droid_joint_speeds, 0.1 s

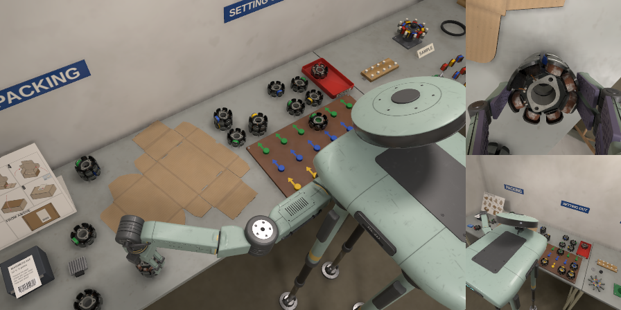R joints -103 97 86 51 87 97 110, 378 658 54, 0 0 -100, -85 -53 0, 81. Torso joints 566. Base. Camera -113 639 1225, 48 -32 -82, -55 -83 0

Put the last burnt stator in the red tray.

[0.02, 0.13, -0.05, -0.06, -0.06, 0.12, 0.02, 0.40, 0.000, 0.000, 0.000, 0.00]
